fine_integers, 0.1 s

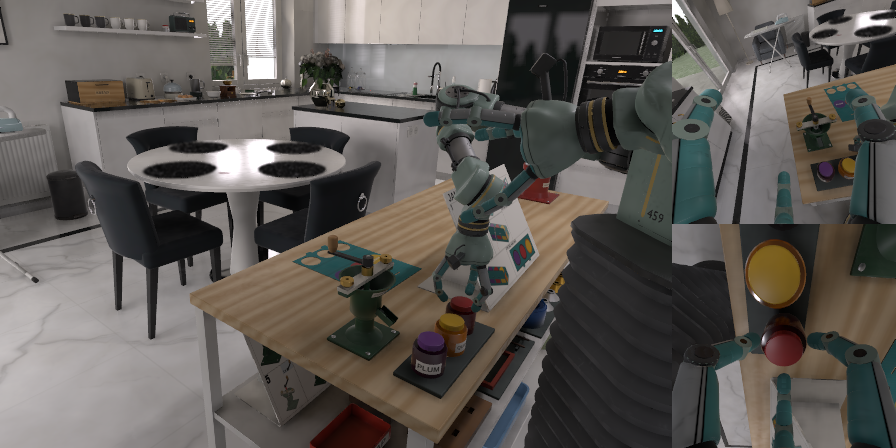R 362 -184 90, 0 0 -100, 34 -94 0, 61, tips 0 -39 147, 33 19 147, -33 19 147. L 484 33 438, 67 -65 -36, -61 -76 25, 142, tips 0 82 147, 71 -41 147, -71 -41 147. Base. Camera 713 624 566, -9 -93 -36, -100 8 3
36233,-18382,9012,30930,5487,-65,6086,0,-3873,14681,3315,1916,14683,-3313,1916,14684,48401,3292,43792,21393,-5541,13153,14210,0,8202,14656,7110,-4103,14652,-7109,-4106,14653,0,0,0

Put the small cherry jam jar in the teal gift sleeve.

36349,-18389,7994,30935,5492,-34,5096,0,-3373,14681,2816,1616,14683,-2813,1616,14684,48375,3291,43806,21385,-5546,13166,14210,0,8202,14656,7111,-4104,14652,-7110,-4106,14652,-4,7,4
